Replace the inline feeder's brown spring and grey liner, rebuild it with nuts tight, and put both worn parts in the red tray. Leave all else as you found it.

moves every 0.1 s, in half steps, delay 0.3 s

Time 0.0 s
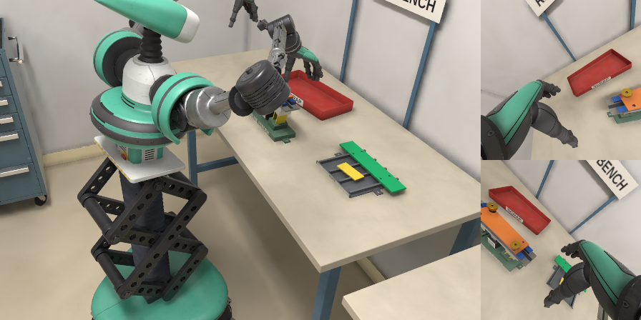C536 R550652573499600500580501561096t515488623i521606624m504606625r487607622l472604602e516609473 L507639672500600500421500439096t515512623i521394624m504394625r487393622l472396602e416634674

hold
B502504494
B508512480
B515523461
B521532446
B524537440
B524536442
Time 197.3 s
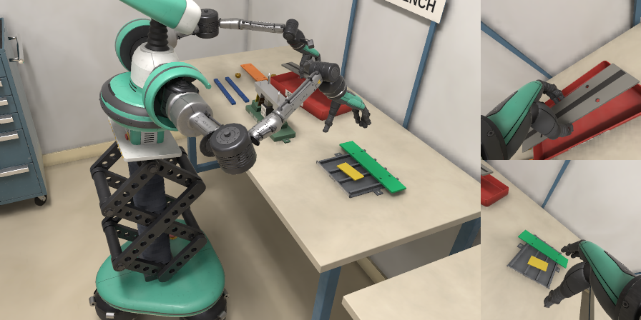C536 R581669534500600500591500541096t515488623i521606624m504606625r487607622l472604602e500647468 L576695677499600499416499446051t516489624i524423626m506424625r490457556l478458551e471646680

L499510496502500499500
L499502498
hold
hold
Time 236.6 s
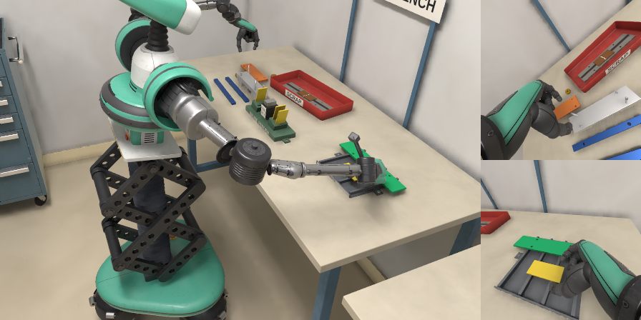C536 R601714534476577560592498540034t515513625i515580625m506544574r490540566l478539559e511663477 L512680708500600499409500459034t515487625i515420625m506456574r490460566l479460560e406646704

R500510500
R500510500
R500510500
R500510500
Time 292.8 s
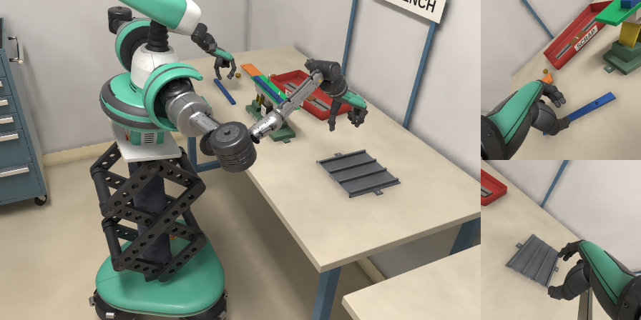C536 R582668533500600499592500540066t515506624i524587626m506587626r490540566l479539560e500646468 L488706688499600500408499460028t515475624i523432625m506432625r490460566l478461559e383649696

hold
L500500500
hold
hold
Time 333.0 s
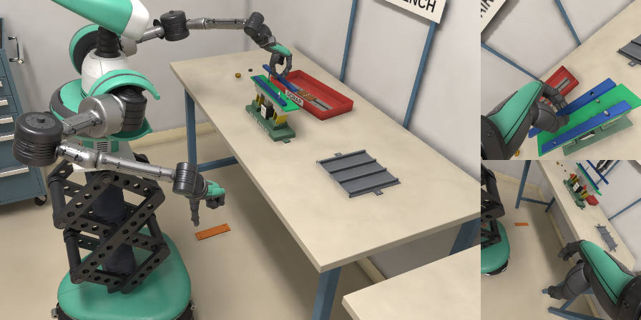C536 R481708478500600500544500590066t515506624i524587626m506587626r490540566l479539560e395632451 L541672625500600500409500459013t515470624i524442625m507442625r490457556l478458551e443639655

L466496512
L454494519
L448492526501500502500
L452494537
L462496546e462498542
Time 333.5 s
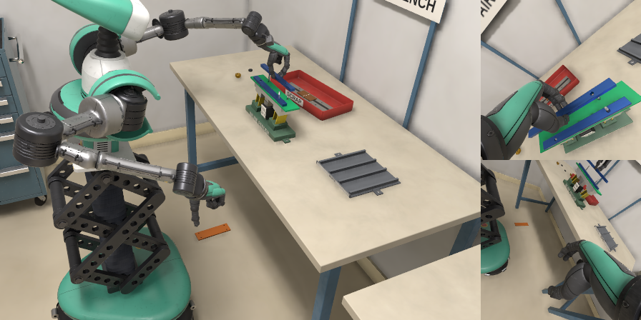C536 R481708478500600500544500590066t515506624i524587626m506587626r490540566l479539560e395632451 L538672626501600500409501459013t515470624i524442625m507442625r490457556l478458551e441639658

Re497504499 L468498552e461498538
L471500555
L474508552
L478518544
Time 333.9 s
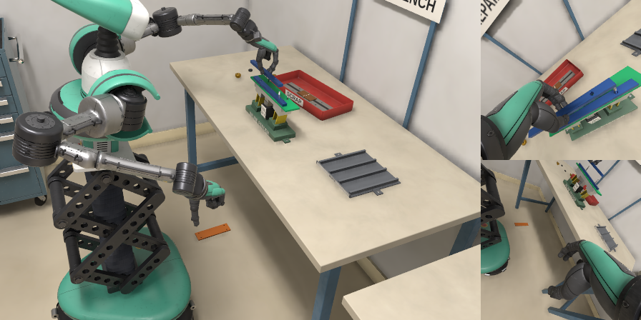C536 R480708478500600500544500590066t515506624i524587626m506587626r490540566l479539560e395632451 L528671633500600500409500459013t515470624i524442625m507442625r490457556l478458551e434639667

L486526526
L495528510
L500522500
L499512498
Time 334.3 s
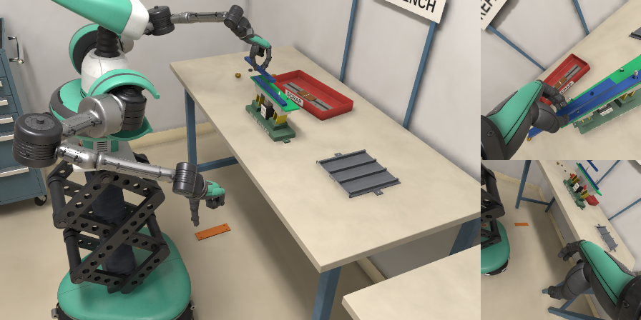C536 R480708478500600500544500590066t515506624i524587626m506587626r490540566l479539560e394633451 L523673644500600500409500459013t515470624i524442625m507442625r490457556l478458551e427641674

L500504500
hold
hold
L499498498
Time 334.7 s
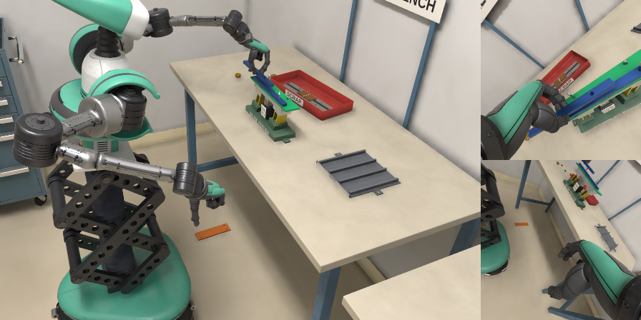C536 R481708478500600500544500590066t515506624i524587626m506587626r490540566l479539560e394633451 L522677645500600500409500459013t515470624i524442625m507442625r490457556l478458551e425643675

hold
hold
hold
hold
L499500498500498500500
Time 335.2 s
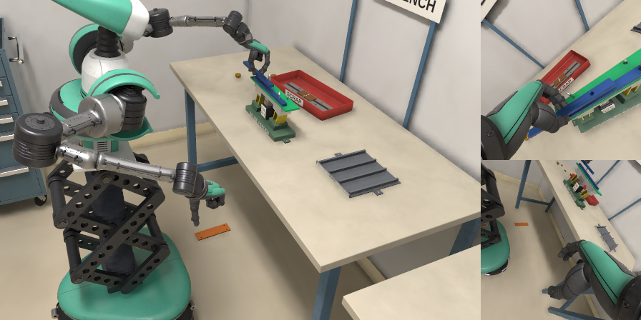C536 R481708478500600500544500590066t515506624i524587626m506587626r490540566l479539560e394633451 L522678645500600500409500459013t515470624i524442625m507442625r490457556l478458551e425643675

L501502497502498499500
L500504496503498501500
L501504497
L501506497
L501506497
L499506498
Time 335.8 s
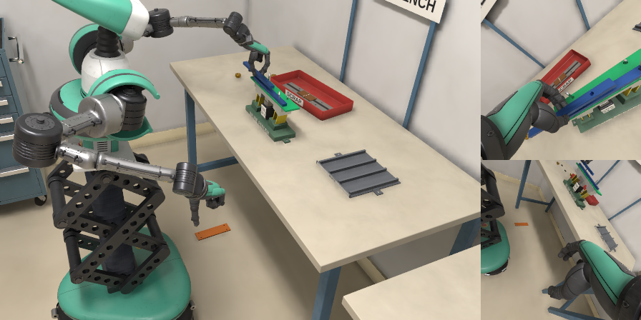C536 R481708478500600500544500590066t515506624i524587626m506587626r490540566l479539560e394633451 L522679644499600501409500458013t515470624i524442625m507442625r490457556l478458551e426643674

L500506500
L498506501
L500506500
L500504500
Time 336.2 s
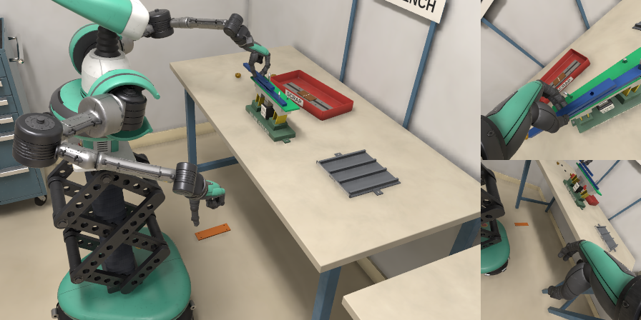C536 R481708478500600500544500590066t515506624i524587626m506587626r490540566l479539560e394633451 L522680644499600501409500458013t515470624i524442625m507442625r490457556l478458551e426644674

L500498500t502483494
hold
hold
hold
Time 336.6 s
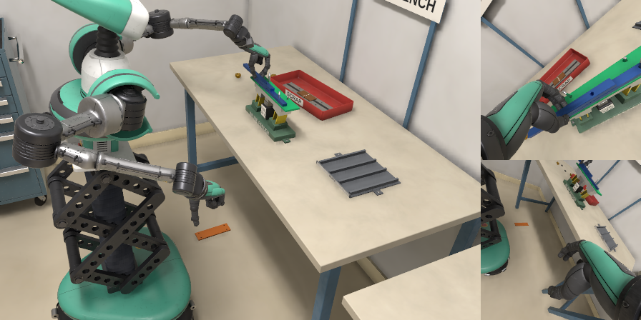C536 R480708478500600500544500590066t515506624i524587626m506587626r490540566l479539560e394633451 L522681644499600501409500458013t515470624i524442625m507442625r490457556l478458551e426644674

hold
hold
Lt502485496i499507498
Lt501493498i499503499m499504498
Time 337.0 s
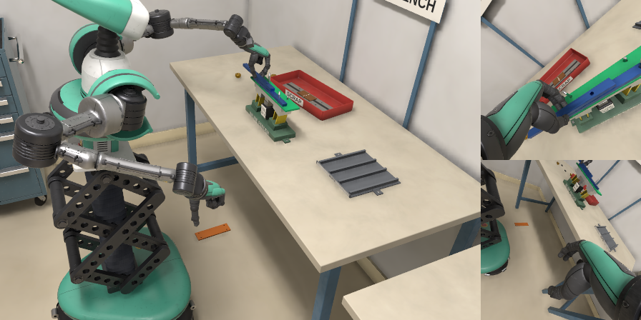C536 R481708478500600500544500590066t515506624i524587626m506587626r490540566l479539560e394633451 L522681644499600501409500458013t515470624i524442625m507442625r490457556l478458551e426644674

Lt500501500i500499500m500499500
hold
Lt500501500i500498500m500498500
Lt500501500i500498500m500498500
Lt500503500i500496500m500496500
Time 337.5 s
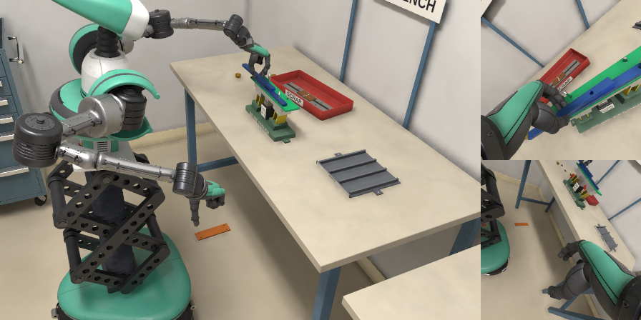C536 R481708478500600500544500590066t515506624i524587626m506587626r490540566l479539560e394633451 L522681644499600501409500458016t515472624i524441626m506441625r490457556l478458551e426644674

Lt500508500i500490500m500490500r500502504l500501504
Lt500506500r500501503l500501503
Lt500502500r500502507l501502506
Lr500500504l501501503
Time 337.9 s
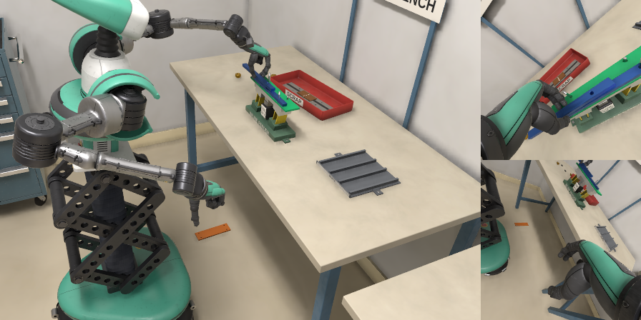C536 R481708478500600500544500590066t515506624i524587626m506587626r490540566l479539560e394633451 L522680644499600501409500458021t515474624i524437625m507438625r490457556l478458551e426644674

Lt500498500r500500504l500500503
Lr500500502l500500502
Lr500500502
hold
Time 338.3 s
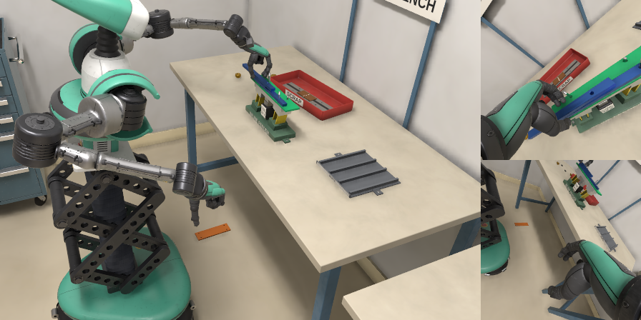C536 R481708478500600500544500590066t515506624i524587626m506587626r490540566l479539560e394633451 L522681644499600501409500458033t515478624i524430625m507430625r490459563l478461557e426644674

L498484501r500500501l501500501
L498466501r500501501
L493454511492500496500
L489456523482500492500r500501501
L483466536474500488500
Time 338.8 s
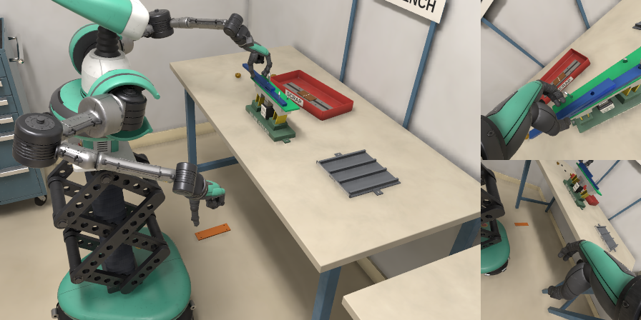C536 R481708478500600500544500590066t515506624i524587626m506587626r490540566l479539560e394633451 L522679644499600501409500458032t515477624i524430625m507430625r490459565l478461559e426644674

L482480539472500487500
L482488539469500486500
L482490537469502486500
L482490537470502488500
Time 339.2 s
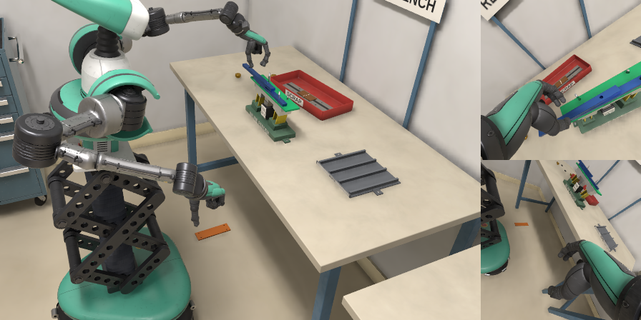C536 R481708478500600500544500590066t515506624i524587626m506587626r490540566l479539560e394633451 L520671648505599489409500458032t515477624i524430625m507430625r490460566l479461559e421643678

L482488539470500488500
L482488539469500486500e449512519
L482490539469500486500
L483496536470500488500
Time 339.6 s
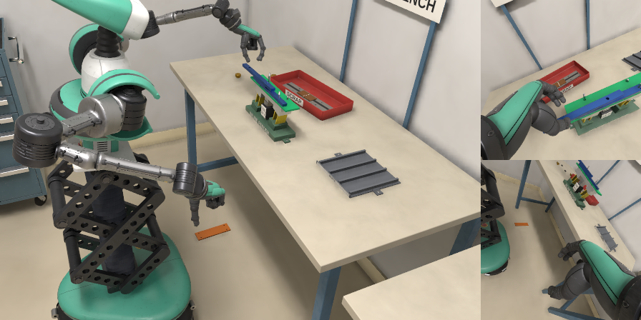C536 R481708478500600500544500590066t515506624i524587626m506587626r490540566l479539560e394633451 L517668655515593468409500459032t515477624i524430625m507430625r490460566l479461559e410648684

L485502533470500488500
L486508531472500487500
L486514531471500485500
L487516528469502486500
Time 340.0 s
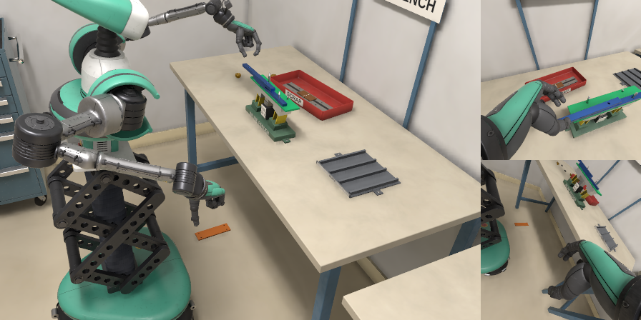C536 R480708478500600500544500590066t515506624i524587626m506587626r490540566l479539560e394633451 L514666662523583449409500459032t515477624i524430625m507430625r490460566l479461559e400651687

L487518528470502488500
L488518530470500488500
L487518528470500488500
L487520528469500486500
